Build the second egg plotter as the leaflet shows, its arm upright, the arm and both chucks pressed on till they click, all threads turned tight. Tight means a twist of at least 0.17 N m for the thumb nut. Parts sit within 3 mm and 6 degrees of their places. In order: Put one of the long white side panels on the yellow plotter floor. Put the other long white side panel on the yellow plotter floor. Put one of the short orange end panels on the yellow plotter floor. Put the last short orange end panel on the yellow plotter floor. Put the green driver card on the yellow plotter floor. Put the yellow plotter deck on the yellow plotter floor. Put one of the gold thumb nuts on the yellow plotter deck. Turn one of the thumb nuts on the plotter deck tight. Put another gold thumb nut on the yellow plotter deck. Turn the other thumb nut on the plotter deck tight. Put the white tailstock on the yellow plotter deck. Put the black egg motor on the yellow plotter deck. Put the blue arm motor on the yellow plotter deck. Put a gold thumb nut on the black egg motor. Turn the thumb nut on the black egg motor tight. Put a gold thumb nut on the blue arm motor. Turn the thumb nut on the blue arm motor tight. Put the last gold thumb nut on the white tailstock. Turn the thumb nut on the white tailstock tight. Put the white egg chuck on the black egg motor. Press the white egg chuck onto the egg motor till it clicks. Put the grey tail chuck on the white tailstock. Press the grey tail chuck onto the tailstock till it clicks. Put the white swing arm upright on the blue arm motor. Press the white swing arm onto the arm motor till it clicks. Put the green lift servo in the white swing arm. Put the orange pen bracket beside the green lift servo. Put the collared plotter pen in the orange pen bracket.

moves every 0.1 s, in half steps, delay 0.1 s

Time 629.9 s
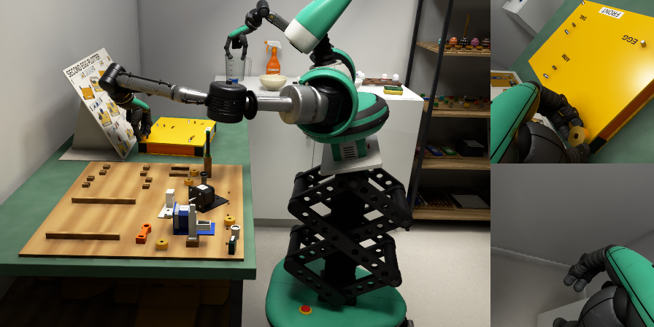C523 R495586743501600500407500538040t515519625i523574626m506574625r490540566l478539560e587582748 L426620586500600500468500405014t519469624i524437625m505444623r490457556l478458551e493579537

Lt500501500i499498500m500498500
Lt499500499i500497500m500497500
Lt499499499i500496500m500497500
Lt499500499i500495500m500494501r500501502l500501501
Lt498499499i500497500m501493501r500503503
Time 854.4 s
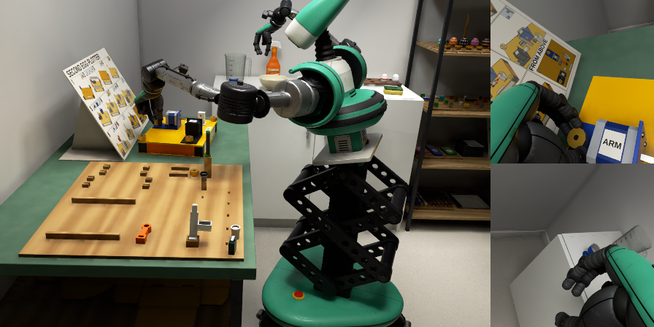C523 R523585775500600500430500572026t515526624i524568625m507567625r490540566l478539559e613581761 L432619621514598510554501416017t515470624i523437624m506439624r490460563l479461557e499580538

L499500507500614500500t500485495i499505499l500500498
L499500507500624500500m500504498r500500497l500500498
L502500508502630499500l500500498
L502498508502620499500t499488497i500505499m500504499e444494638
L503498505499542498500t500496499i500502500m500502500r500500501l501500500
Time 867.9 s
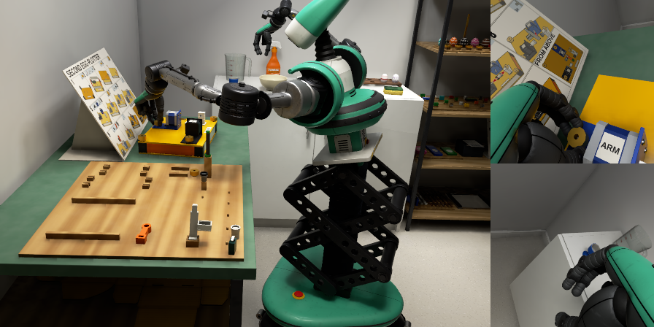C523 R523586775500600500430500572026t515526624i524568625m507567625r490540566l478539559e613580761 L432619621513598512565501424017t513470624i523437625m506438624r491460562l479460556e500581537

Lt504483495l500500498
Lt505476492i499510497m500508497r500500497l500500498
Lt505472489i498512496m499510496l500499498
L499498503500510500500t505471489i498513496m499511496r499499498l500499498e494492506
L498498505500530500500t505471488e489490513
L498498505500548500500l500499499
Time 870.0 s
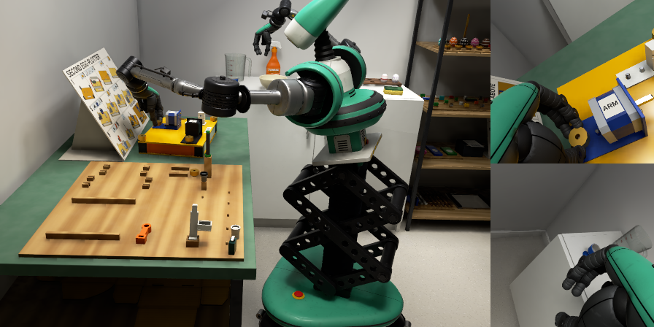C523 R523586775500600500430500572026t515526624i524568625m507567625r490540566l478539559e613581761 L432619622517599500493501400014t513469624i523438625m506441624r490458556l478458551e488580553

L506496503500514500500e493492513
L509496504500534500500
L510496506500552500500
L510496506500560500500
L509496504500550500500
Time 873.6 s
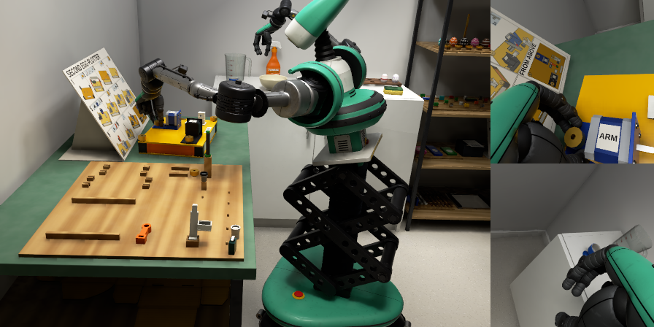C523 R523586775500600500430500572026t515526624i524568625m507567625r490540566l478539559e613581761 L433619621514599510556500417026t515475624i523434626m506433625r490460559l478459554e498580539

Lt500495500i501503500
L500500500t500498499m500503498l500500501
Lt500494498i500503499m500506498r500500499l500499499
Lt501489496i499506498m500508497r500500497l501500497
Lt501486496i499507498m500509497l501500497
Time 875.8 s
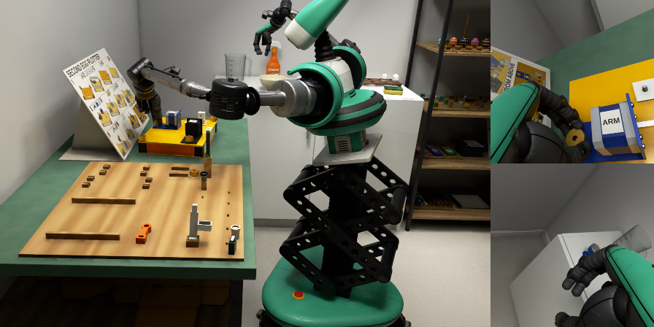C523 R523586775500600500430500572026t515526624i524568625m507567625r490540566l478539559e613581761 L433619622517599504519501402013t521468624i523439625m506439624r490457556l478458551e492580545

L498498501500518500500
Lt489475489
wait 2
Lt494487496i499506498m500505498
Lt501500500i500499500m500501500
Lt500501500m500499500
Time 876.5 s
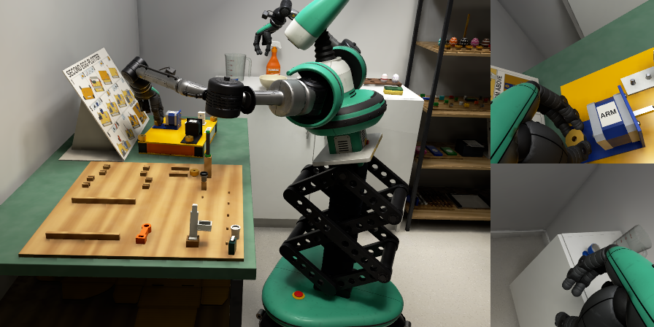C523 R523586775500600500430500572026t515526624i524568625m507567625r490540566l478539559e613581761 L433619622517598502505501400013t521468624i523439625m505439624r490457556l478458551e490580549

Lt499501500i500498500m500498500
Lt498501500i500498500m500497500
Lt498502500i500497500m500497500
L500500500t498504499i500496500m500496500
Li500497500
hold
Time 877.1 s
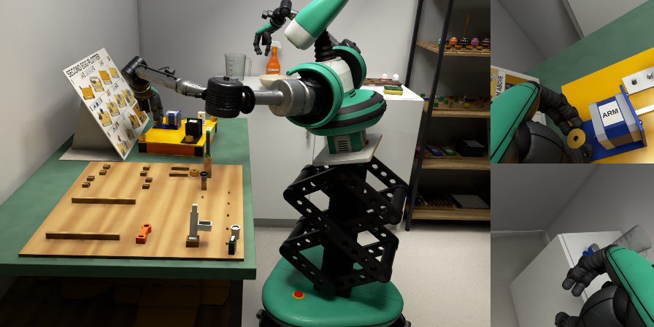C523 R523586775500600500430500572026t515526624i524568625m507567625r490540566l478539559e613581761 L432619622517599502505501400022t522472624i524435625m505435624r490457556l478458551e490580549

Lt498501500i500499500r500501502l500501501
L500494500t496500501i500499500m501499501r500503503l501503503
L500482500500502500500t495500501r500502506l500501504
L500460500499506503500t496500501i500499500m501498501r500501504l500501503e498482508
L500434500500514504500r500500503l501501506e493470517
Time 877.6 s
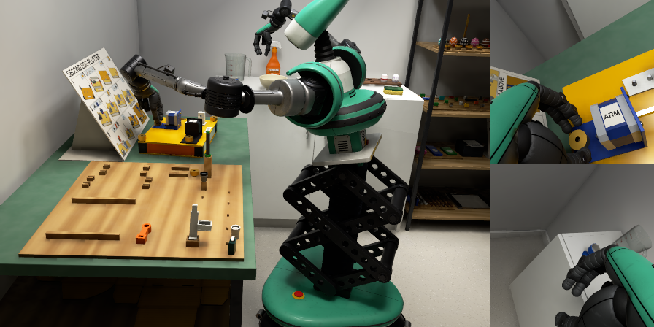C523 R523586775500600500430500572026t515526624i524568625m507567625r490540566l478539559e613581761 L432617622517599502504501400027t517474624i524432625m506433625r490460560l478460554e490580549

L502420499501522506500r500500502l501501504
L504428500499530507500t499500500r500500502l501500504
L503444501500536509500r500500502l500500502
L503464501500538509500r500500502
L502482499502532508500r500500502
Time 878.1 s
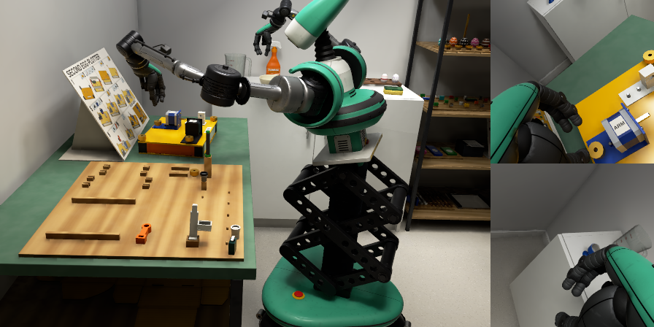C523 R523586775500600500430500572026t515526624i524568625m507567625r490540566l478539559e613581761 L432601622510599499480501402027t515474624i524432625m506432625r490460564l479461559e487573555

L503492501503524505500r500500502
L502496499502514504500
hold
hold
hold
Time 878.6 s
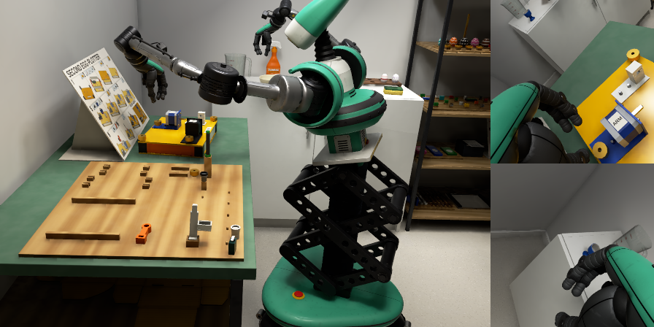C523 R523586775500600500430500572026t515526624i524568625m507567625r490540566l478539559e613581761 L433599622506600499466501406027t515474624i524432625m506432625r490460566l478461560e486573559

B500500502
B500500511
B500500525
B500501540
L499500498 B500501552
B500501562
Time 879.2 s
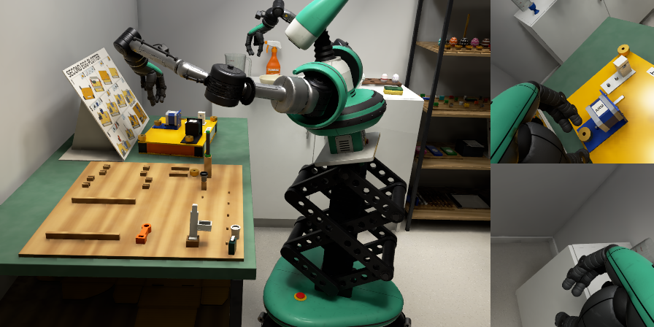C523 R512586769500600499425500566026t515526624i524568625m507567625r490540566l478539559e605581762 L434599609506600499474501404027t515474624i524432625m506432625r490460566l478461560e490573552

B500501570
B500501577
B500501581
B500501582
B500502580
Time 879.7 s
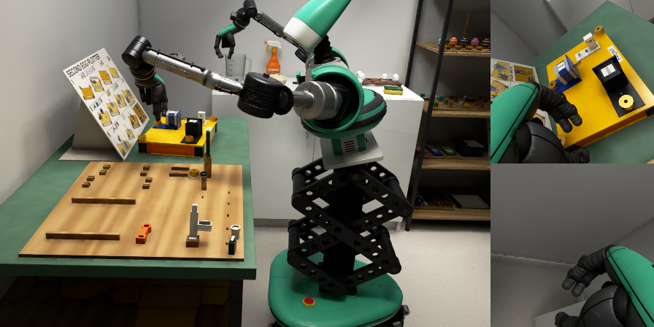C523 R479586743500600500410500544026t515526624i524568625m507567625r490540566l478539559e572581761 L445599569506600501499501400027t515474624i524432625m506432625r490460566l478461560e513573529

B500501575
B500501568
B500501559
B500501548
B500500535
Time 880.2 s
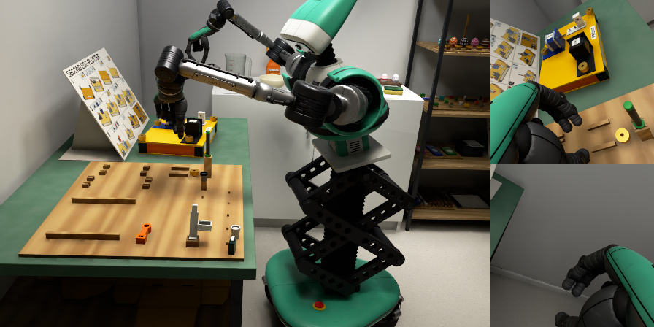C523 R456586713500600500402500522026t515526624i524568625m507567625r490540566l478539559e541581751 L464599535506600503523501403027t515474624i524432625m506432625r490460566l478461560e541573512

B500500521
hold
hold
hold
hold
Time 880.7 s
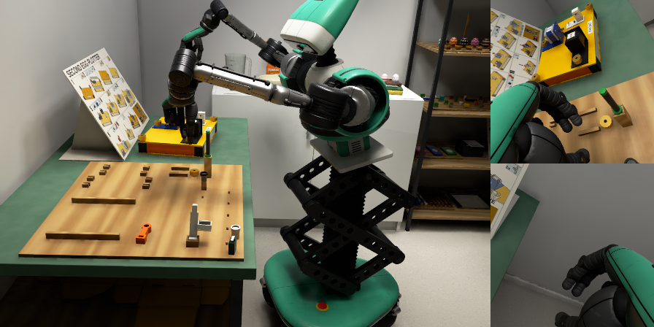C523 R452586705500600500401500517026t515526624i524568625m507567625r490540566l478539559e532581747 L469599528506600503528501404027t515474624i524432625m506432625r490460566l478461560e549573508

L501498506500504500500t500502500i500498500m500498500
L502498517499510503500t500503500i500497500m500497500
L504506538498520505500t500503500
L507522553499526507500
L508546557499528507500
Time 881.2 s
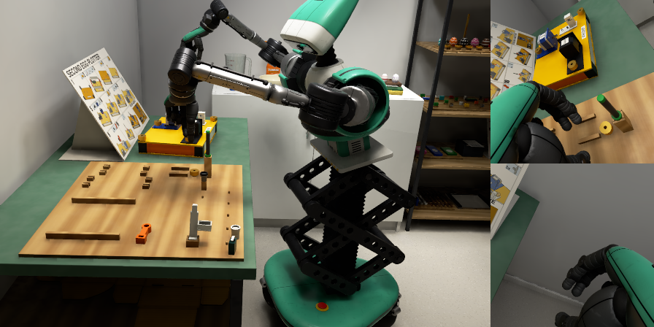C523 R452586705500600500401500517026t515526624i524568625m507567625r490540566l478539559e532581747 L469600533504600502519501402033t515477624i524429625m506429625r490460566l478461560e548573509

L507568551498526505500
L505578536500520504500e500520496
L505572522501512502500e506522494
L503550510501506502500e503514496
L502532504
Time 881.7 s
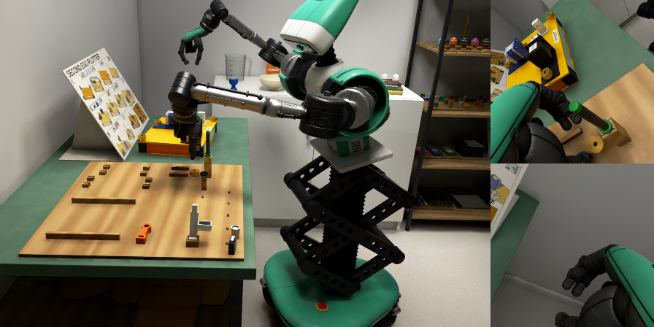C523 R452586706500600500401500517026t515526624i524568625m507567625r490540566l478539559e533581747 L470616543500600501501501400034t515477624i524429625m506429625r490460566l479461560e548578508

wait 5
L502500499
hold
L502500499
hold
hold
L500512500
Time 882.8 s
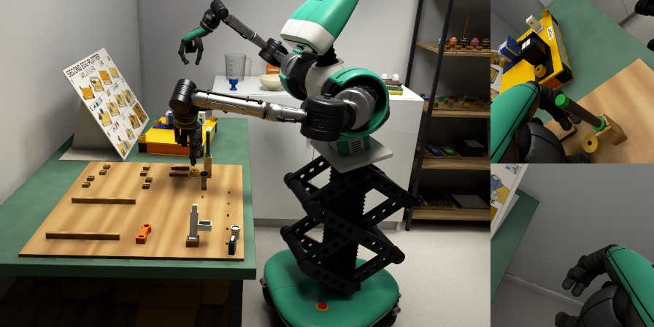C523 R452586706500600500401500517026t515526624i524568625m507567625r490540566l478539559e533581747 L471619543500600501501501400034t515477624i524429625m506429625r490460566l479461560e549580507

L500526500
L500540500
L500542500
L500534500
L501522502
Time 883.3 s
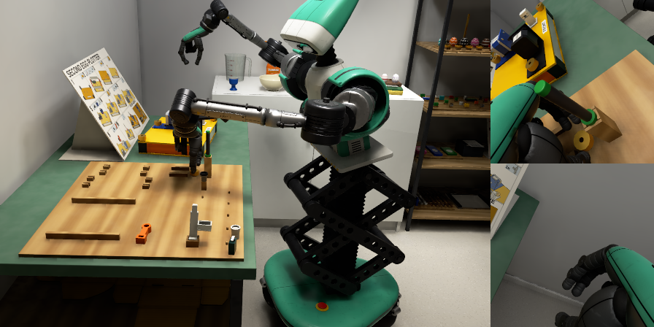C523 R452586706500600500401500517026t515526624i524568625m507567625r490540566l478539559e533581747 L470626543500600501501501400034t515477624i524429625m506429625r490460566l479461560e549582507

L501510502
hold
hold
Lt500495500i500504500m500505500
hold
Lt500495500i500504500m500505500
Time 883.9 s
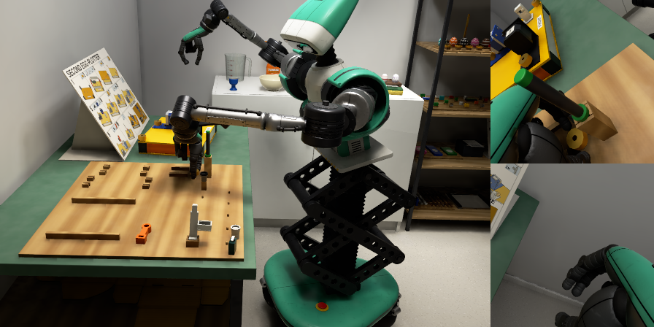C523 R452586706500600500401500517026t515526624i524568625m507567625r490540566l478539559e533581747 L470629543500600501501501400032t515477624i524430625m506429625r490460566l479461560e549583507

Lt500496500i500505500m500506500
Lt500496500m500505500
Lt500496500i500505500m500506500
Lt500501500i500505500m500501499
Li500505500m500500499
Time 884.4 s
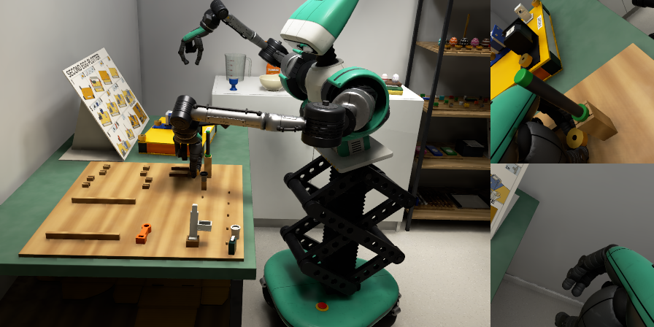C523 R452586706500600500401500517026t515526624i524568625m507567625r490540566l478539559e533581747 L470629543500600501501501400019t515471625i524437625m506437626r490460566l479461560e549583507

Lt500496499i500501500m500503499
Lt501489498i499501499m500506499r500500499l500500499
Lt501488498i499501499r500500497l501500497
Lt501491498
L500498500t500490498i500504499m500506498r500500497
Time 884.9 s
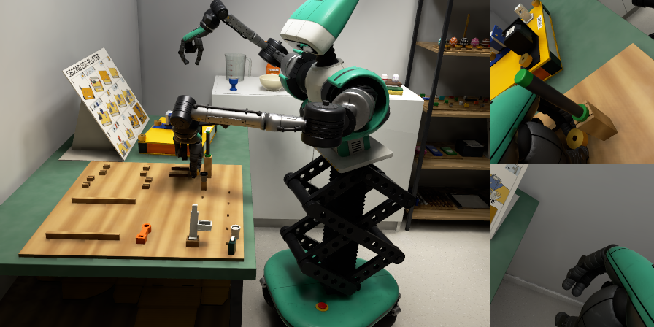C523 R452586705500600500401500517026t515526624i524568625m507567625r490540566l478539559e533581747 L470629543500600501501501400018t516471625i523438625m506438626r490460565l479461559e549583507

L500496500t500489497m499507497r500500497l501499497
L500488500
L500476500r500500497
L500470500r500500497l500500498
L500472500
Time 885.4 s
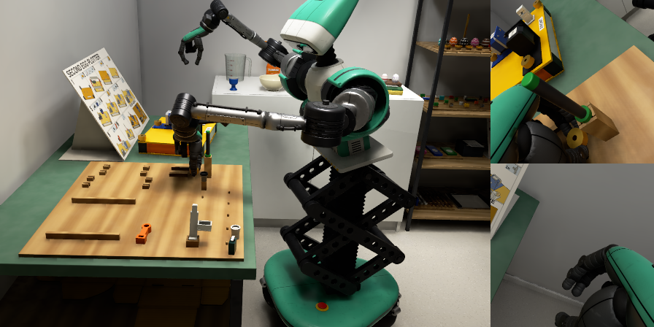C523 R452586705500600500401500517026t515526624i524568625m507567625r490540566l478539559e533581747 L470627543500600501501501400017t516470625i524438625m506438626r490460561l479460555e549583507

L502480499r500499497l500500498
hold
hold
Lt499490497r499499499l500499499
hold
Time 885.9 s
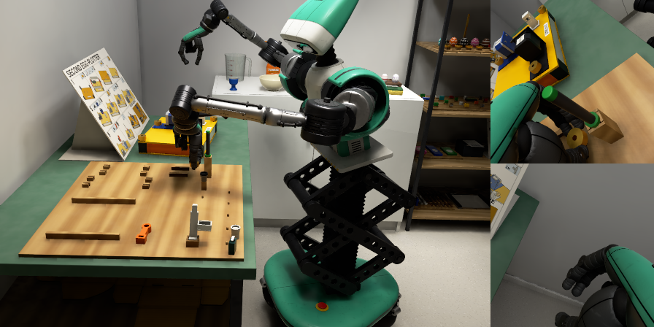C523 R452586706500600500401500517026t515526624i524568625m507567625r490540566l478539559e533581747 L471623543500600501501501400017t516470625i524438625m506438626r490459557l479460552e549582507

L501496502
L501484502r500498499l500499499
L499466503e499482503
L499438507500498500500
L499418516500496500500
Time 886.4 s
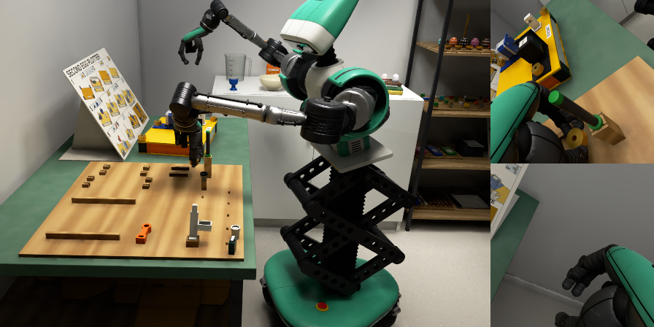C523 R452586705500600500401500517026t515526624i524568625m507567625r490540566l478539559e533581747 L471620543500600501501501400017t515470624i524439625m506438626r490457556l478458551e549580507

L497412533500494500500
L495420550500490500500
L489436574500488500500e482470517
L487452591500488500500e479468520
L484468601500488500500e472476524
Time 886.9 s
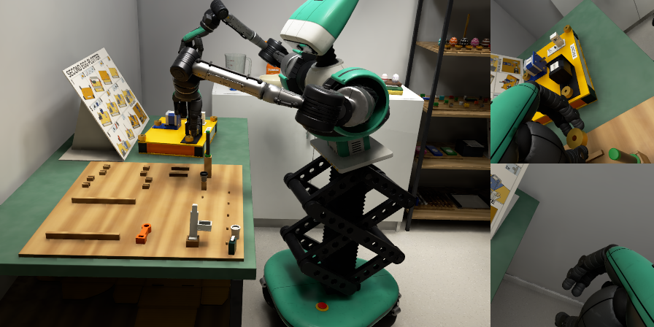C523 R452586705500600500401500517026t515526624i524568625m507567625r490540566l478539559e532581747 L470601553499600501508501400017t515470624i524439625m506438626r490457556l478458551e546573510

L483476609500488500500e469478528
L482486611500488500500t500488497i499504499m500508497e465478532
L480488612500488500500t501487496i499505498m500509496
L480494612501488502500t501485496
L481498614501488502500
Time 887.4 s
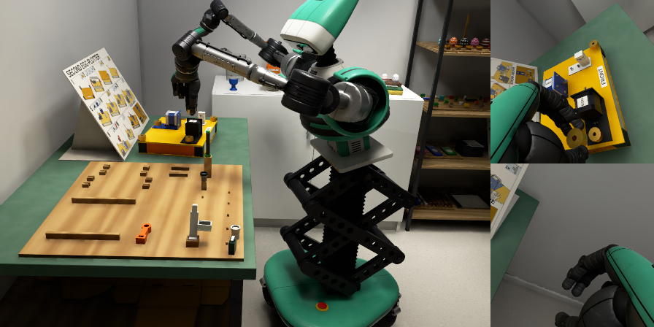C523 R452586705500600500401500517026t515526624i524568625m507567625r490540566l478539559e533581747 L466595580501600500518500402017t515470624i524439625m506438626r490457556l478458551e538567518

L483502613501488502500m500509496e461484546
L482504611503488501500e459480556
L482508611503488501500e463478558
L481514610501488502500
L483524604501488502500
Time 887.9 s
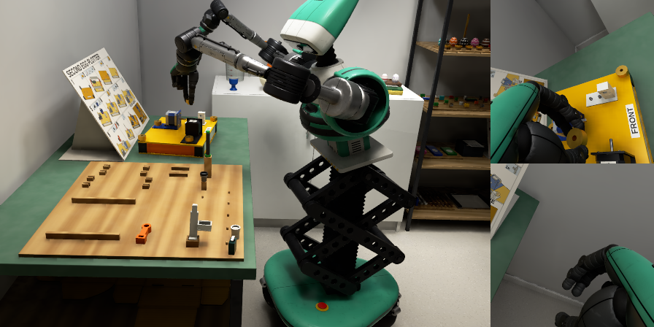C523 R452586706500600500401500517026t515526624i524568625m507567625r490540566l478539559e533581747 L461596608501600501528501404016t515470624i524439625m506438626r490457556l478458551e528563531

L485532596501488502500
L489546578500488500500e478500548
L492556558501488502500e483502532
L494564532501492502500e488514515
L499564516501496502500e492520502
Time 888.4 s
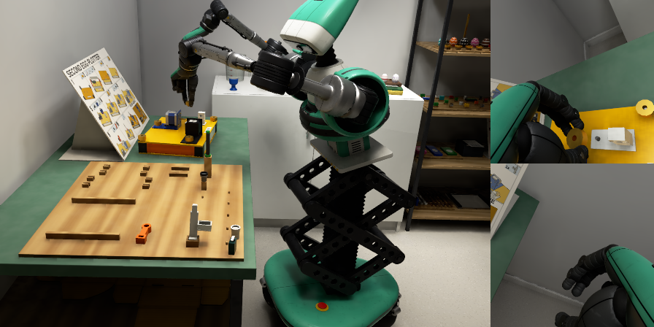C523 R452586706500600500401500517026t515526624i524568625m507567625r490540566l478539559e532581747 L458605631501600501537500407016t515470624i524439625m506438626r490457556l478458551e520562544

L501548506e494514501
L501530502500498500500t500487496i499504499
L500512500t500489497i499503499m500508496
Lt499490497
hold
